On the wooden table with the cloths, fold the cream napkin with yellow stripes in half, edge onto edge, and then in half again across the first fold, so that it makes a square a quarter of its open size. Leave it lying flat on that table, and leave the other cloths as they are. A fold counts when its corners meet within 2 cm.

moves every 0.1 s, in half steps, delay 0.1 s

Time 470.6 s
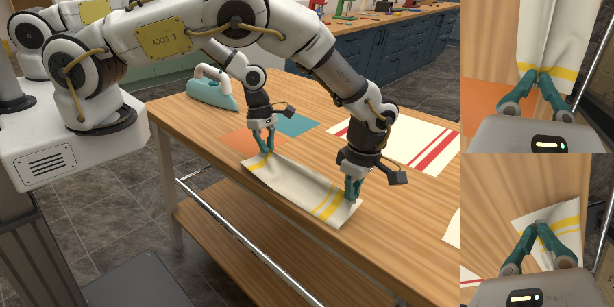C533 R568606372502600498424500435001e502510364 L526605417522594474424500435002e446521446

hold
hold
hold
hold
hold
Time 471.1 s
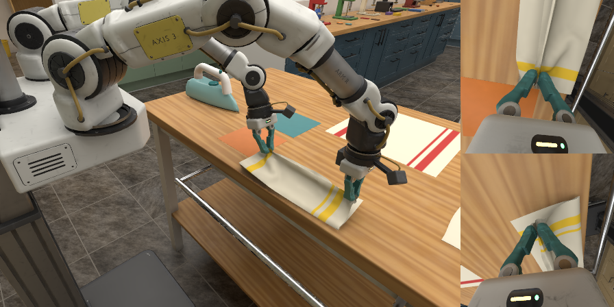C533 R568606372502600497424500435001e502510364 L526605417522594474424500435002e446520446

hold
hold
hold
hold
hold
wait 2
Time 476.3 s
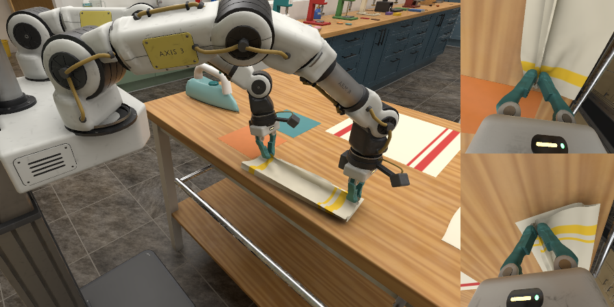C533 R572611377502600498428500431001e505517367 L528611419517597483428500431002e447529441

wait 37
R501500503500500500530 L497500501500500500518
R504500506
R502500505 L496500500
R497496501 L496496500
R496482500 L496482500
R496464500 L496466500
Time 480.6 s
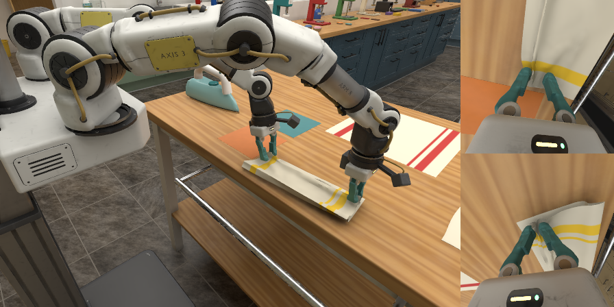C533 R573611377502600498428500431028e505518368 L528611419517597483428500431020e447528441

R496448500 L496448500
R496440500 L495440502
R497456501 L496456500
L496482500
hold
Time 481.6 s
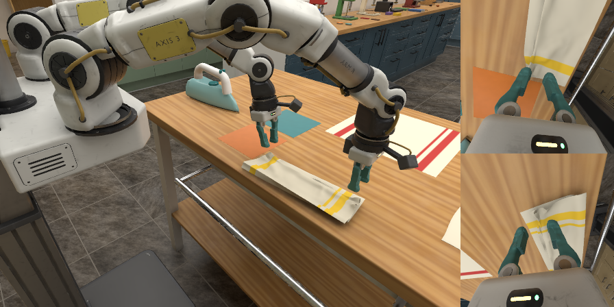C533 R572601376503600499429501430031e502510366 L528600420517597483428500431020e446521442

R485522486
R489522495
R494522499
R496522500
R497522501
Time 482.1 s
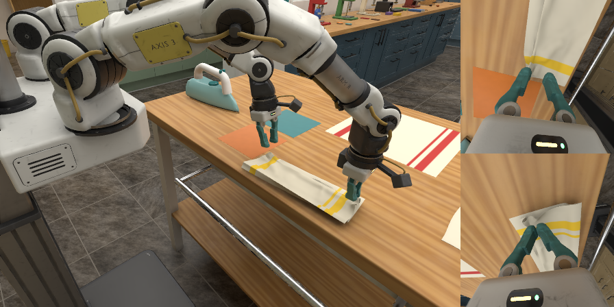C533 R570608373503600504431505428000e502512362 L528600420517597483428500431020e446521442

R497514501
hold
hold
hold
R496502500
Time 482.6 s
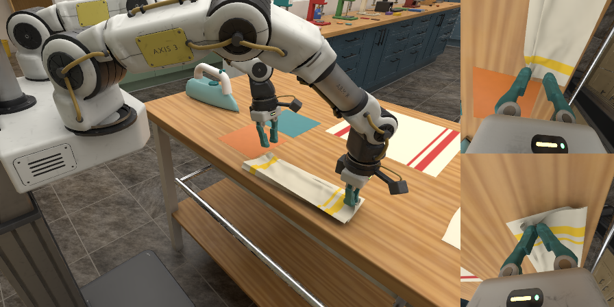C533 R570611373504600504430505428000e503514362 L527600419517597483428500431020e446521442

R496512500500502500500
R496516500
R498510499
hold
hold
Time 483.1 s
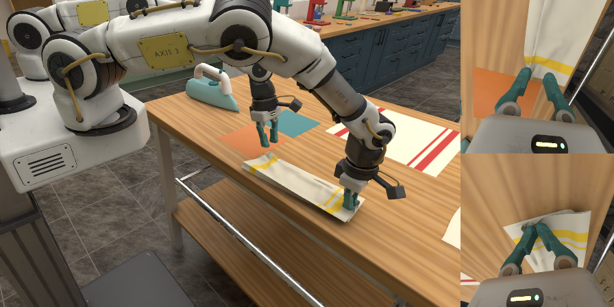C533 R570614373503600503430505429000e504516362 L528600419517597483428500431020e446521442

R496496500
hold
hold
R497498501
hold
R497500501
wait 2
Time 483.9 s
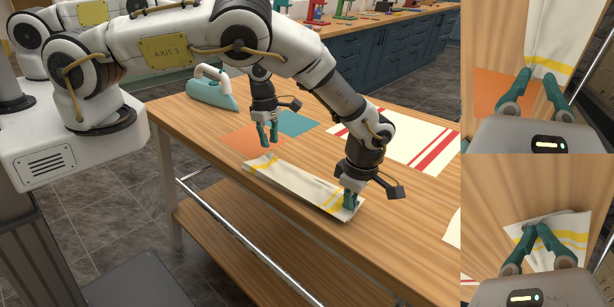C533 R569614373503600503430505429000e504516362 L527600419517597483428500431020e446521442

hold
R497500501501500498536
R499500502
R502498505
R504498506
R505500507
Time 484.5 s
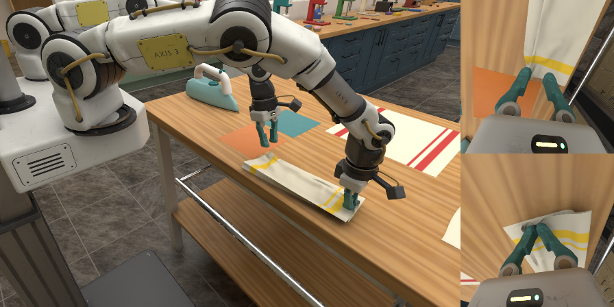C533 R570614374504600504430506429012e504517363 L527600419517597483428500431020e446521442

R500502504
hold
R496504500
R496504500500500500500
hold
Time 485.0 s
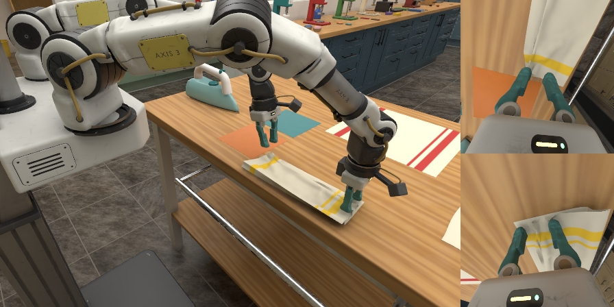C533 R571613375504600504430505429036e504517363 L527600419517597483428500431020e446521442

hold
R496488500
R496480500
R498482499
R496490500
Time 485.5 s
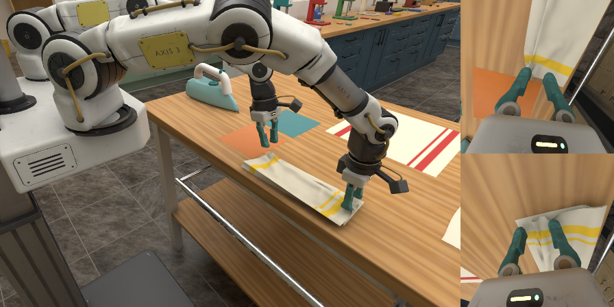C533 R571611375504600503430505429036e504516363 L528600419517597483428500431020e446521442

hold
hold
R500492491496504504487
R503486486493506510500
R501486489494506508500
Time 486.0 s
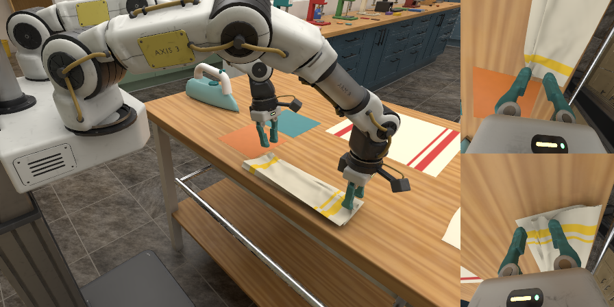C533 R571610373502600502429503430036e504515363 L527600419517597483428500431020e446521442

R499494497
hold
hold
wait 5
R496496500
hold
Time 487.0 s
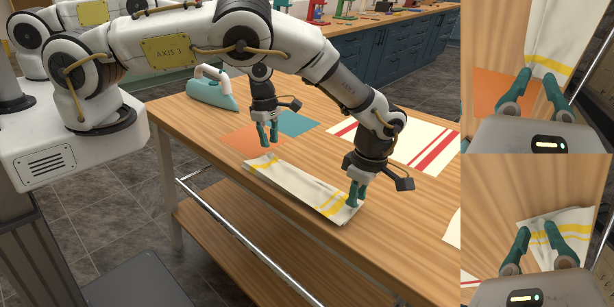C533 R572609373499600500427499431023e504517365 L527600419517597483428500431020e446521442

hold
hold
R496504500
R496516500500498500500
R496522498
R495522497
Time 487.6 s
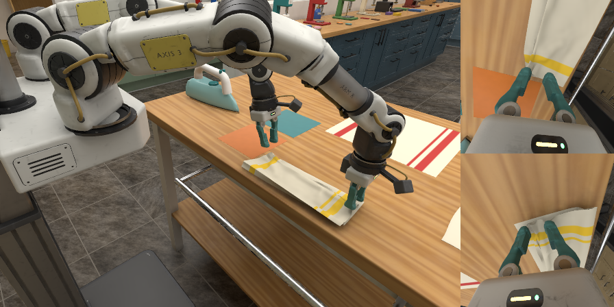C533 R571611373499600500428499431023e504518365 L527600419517597483428500431020e446521442

R495516497
R494508499
hold
R496504498
hold
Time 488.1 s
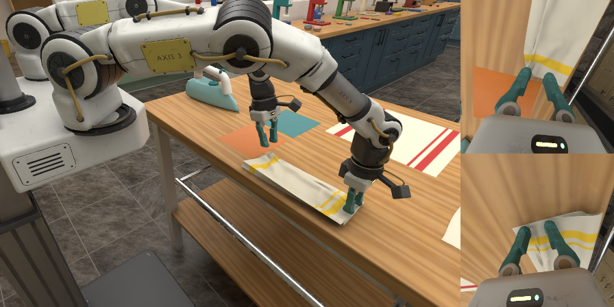C533 R571614372500600500428500431023e505520364 L527600420517597483428500431020e446521442

hold
R496504500498500499524
R497502501
R499502502
R502502505
R504502506
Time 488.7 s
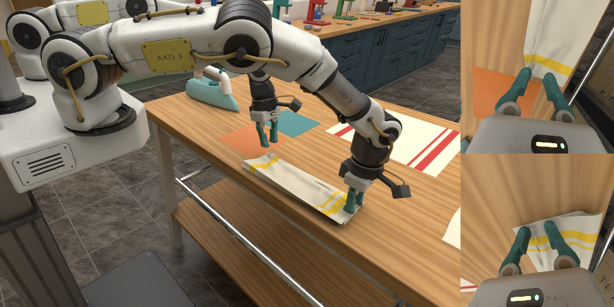C533 R571614372500600500428500431028e505520365 L527600419517597483428500431020e446521442

R502500505
hold
hold
hold
R497486501
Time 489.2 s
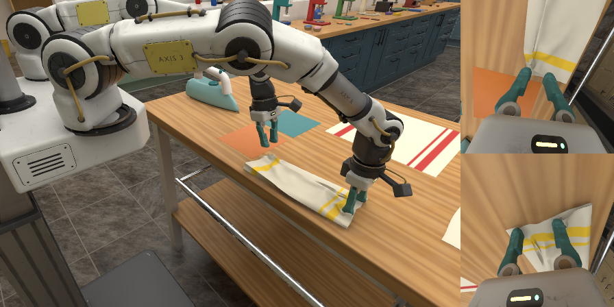C533 R572614373500600500428500431047e505521365 L527600419517597483428500431020e446521442

R496472500
R487452494
R480440486
R484456488
R491480496
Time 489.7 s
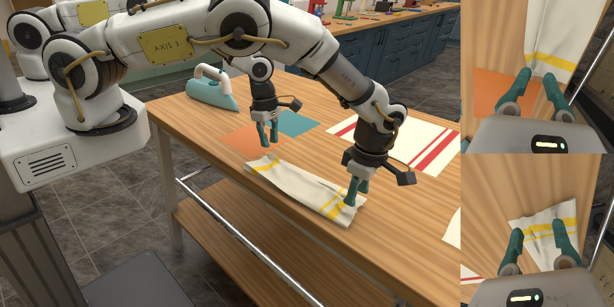C533 R570604371500600499428500431047e503513364 L527600419517597483428500431020e446521442

hold
hold
hold
hold
R489496495500500500497 L501498498498486499509
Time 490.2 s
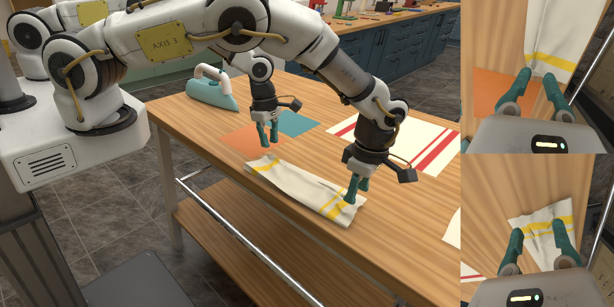C533 R570604371500600499428499431047e502511364 L527600419517597483428500431020e446521442

R483498489 L506502496499472497500
R478500485502498501500 L508506493499466497500
R475504483 L512510490499466497500
R480506486 L510516494499466497500
R487510491501498498500 L506518496499466497500
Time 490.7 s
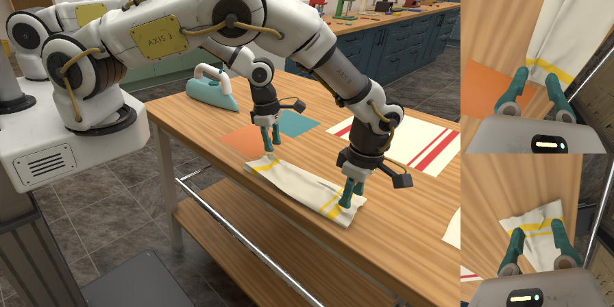C533 R566605368500600500429500430044e501509361 L530602418522597486447500415029e446522439

R491510496 L501516498499468497500
R494508499500498500500 L499512502499470497500
L497504501499480497500
hold
hold
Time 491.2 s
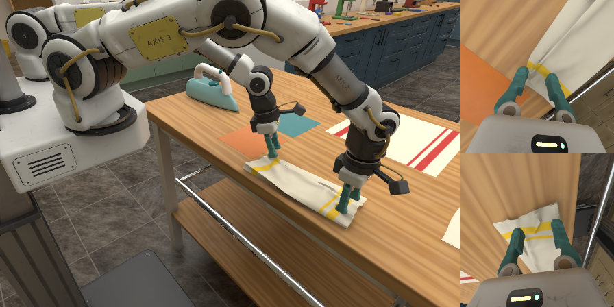C533 R565607367500600500430500429044e501509360 L531606418526596491468500405029e447524436

hold
hold
L496498500
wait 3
R498506499 L496508500
R498520499501498498500 L496524500
R498530499 L496534498
R498528499 L496532496
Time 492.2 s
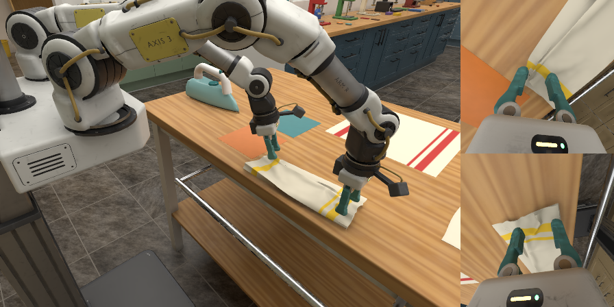C533 R565610367500600501430501428044e502511360 L531609418526596491468500405029e447527435

R498520499 L496522496
R497514501 L496514496
R497508501 L495510497
R498506499 L495508497
R498506499 L496508498
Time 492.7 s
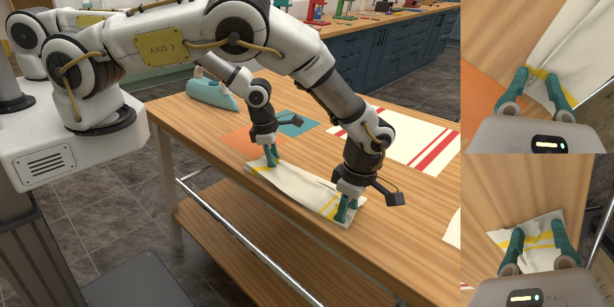C533 R565614367500600501430501428044e503514360 L531613417527596491468500405029e447530435

hold
hold
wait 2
R497504501500500500500 L496506500
L496504500502500501500
hold
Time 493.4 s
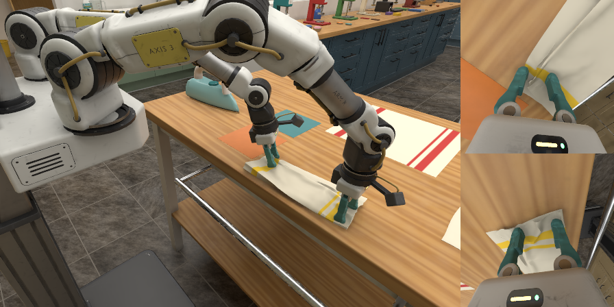C533 R566614367500600500430500428044e503514361 L531613417527596491468500405029e447531435

hold
hold
R496502500
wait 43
R497502501501500498519 L496504500500500500519
R501502503 L497502505
R502504505 L498502508
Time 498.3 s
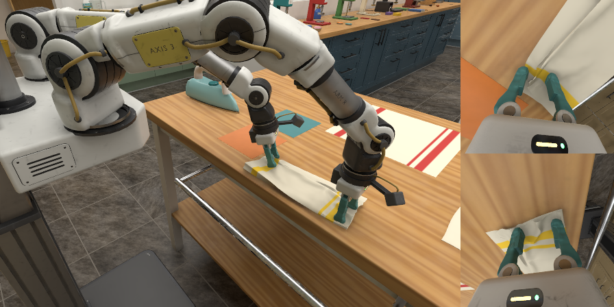C533 R565614367501600500430501428044e503514360 L531613417527596492468501405029e447530435

R504502506 L499502511
R500502504 L500504509
R499500502
hold
L495502502
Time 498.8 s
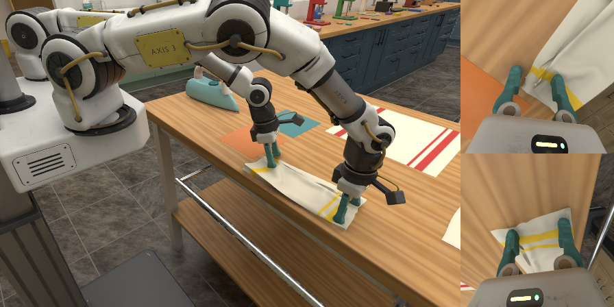C533 R566614368501600500430501428063e503515361 L532613418527596491468500405048e447531436

R497502501
hold
hold
R498494499 L497492501499512497478
R498488499 L496478498497522492500
R497476501 L499462497495528488500
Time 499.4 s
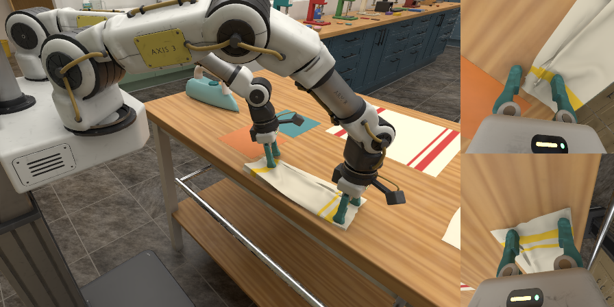C533 R566614368501600500430500428063e503515361 L531613418527596490466500406048e447530436

R496466500 L496454494495530488500
R496456500500500500500 L498454490494530490500
R496454500 L502460487494530490500
R497460501 L504472487492530489500
R498470499 L502484487494528490500
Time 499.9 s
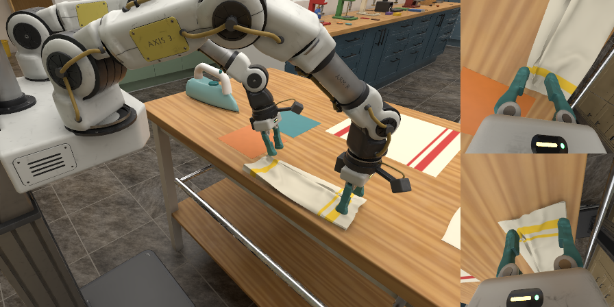C533 R566605368501600500430501428063e501508361 L533603416532592477441500420026e446521444

R497484501 L499494493496516494500
hold
hold
hold
L490504511508506511474
L486508520516510521500
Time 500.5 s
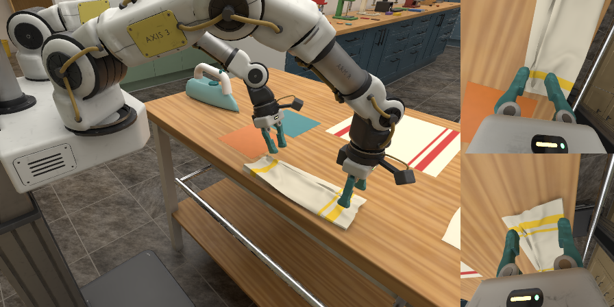C533 R566602368501600500430501428063e500507361 L533602415533590472433501426026e446521445

L485512517513506518500
L489516508
L492520503
L493524501
L491524496
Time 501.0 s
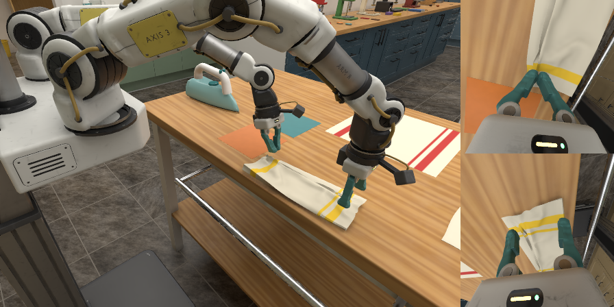C533 R566602368501600500430501428063e500507361 L531606418522595478430499429000e447527442

L490524493
L489522495
L491520496
L492516498
L494512499
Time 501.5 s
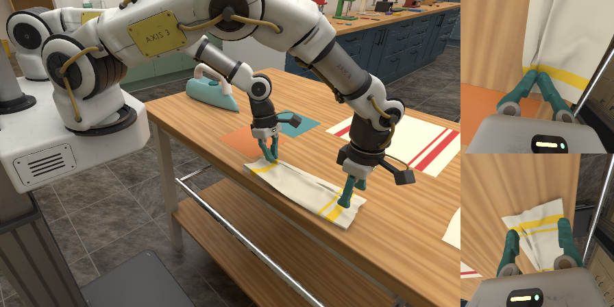C533 R566602368501600500430501428063e500507361 L530612417522595478430499429000e447530442

L496506500
L497498501
L497482501
L497462501
L499442497
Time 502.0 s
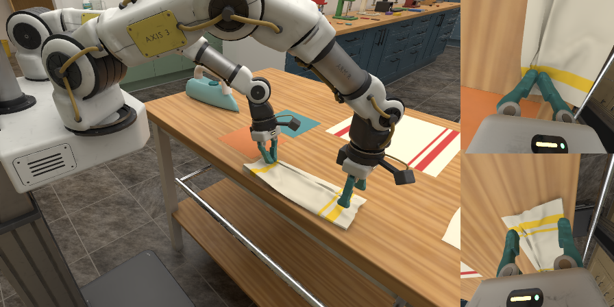C533 R566602368501600500430501428063e500507361 L530613417522595478430499429000e447531442

L503434495
L502454496
hold
hold
hold
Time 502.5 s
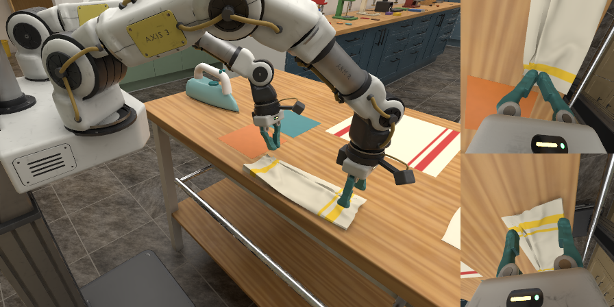C533 R566602368501600500430501428063e500507361 L530602416522595478430499429000e447524442

R496488504500516500460 L496482500502502501534
R490478511500532500460 L492466503
R480472526500540500460 L485454508504502502500
R469472540500542500500 L479454516
R463476553500542500460 L474456521504502502500
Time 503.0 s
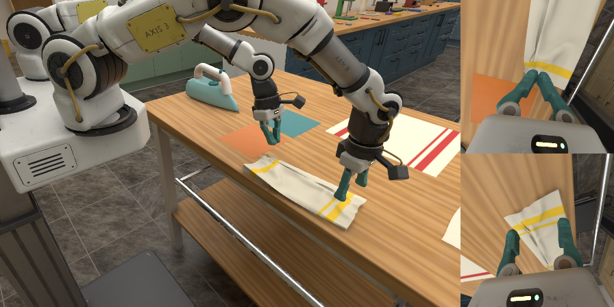C533 R565599371501600500419501442057e499503363 L530597416521595479429500429001e446519443

R460480558500540500500 L471462523
R459486560500540500500 L468466524504502502500
R458490562502540501500 L467470526503502504500
R458494562502540501500 L464474527503502504500
R458496562499540502500 L462478528504502502500
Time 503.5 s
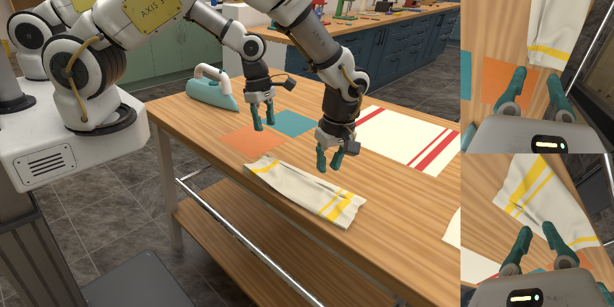C533 R555595385501600500403501475017e495494371 L523588422519596481428501430034e442506447

R456498561499542502500 L457478532504502502500
R458498562500542500500 L455480536
R458502562500540500500 L451482540503502504500
R459504560500540500500 L447484543
R462506555502540501500 L444484546504502502500
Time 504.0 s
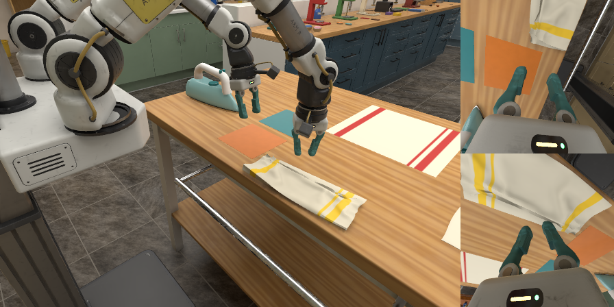C533 R544596403500600500401501515017e490489384 L511582432517597483427501432034e433493454

R463506551502540501500 L444486546504502502500
R469508545500540500500 L441488547503502504500
R472510538500542500500 L441490547503502504500
R478512531500542500500 L443492548504502502500
R480512526500540500500 L443492548504502502500
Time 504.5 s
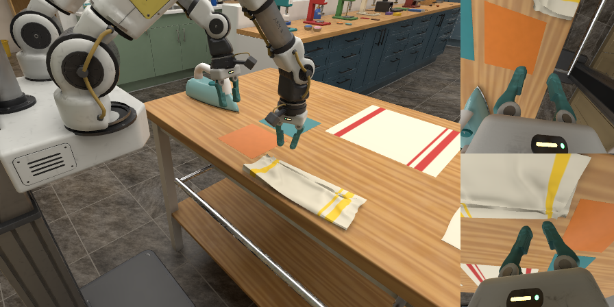C533 R537598414500600500411500546017e488489391 L499580443516598485426502433034e425485458

R486514520500540500500 L441494547503502504500
R488514514500540500500 L443496548503502504500
R492512507500540500500 L449498540503502504500
R496508504501538498500 L460498531504502502500
R497504501501524498500 L478498518
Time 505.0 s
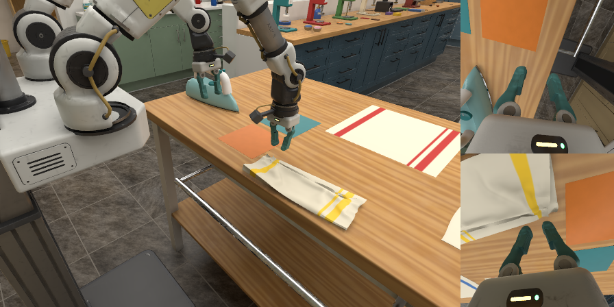C533 R534602418500600500434500575017e487491397 L485579454514598488425502434034e416479461

hold
L497498501
hold
hold
hold
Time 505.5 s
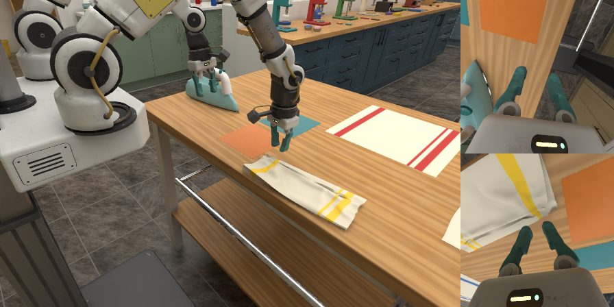C533 R534603419500600500442500581017e487491398 L482579457514598489424503435034e414478462

R496510500
R496534500
R496548498
R498546499
R496536498500500500500
R496524500
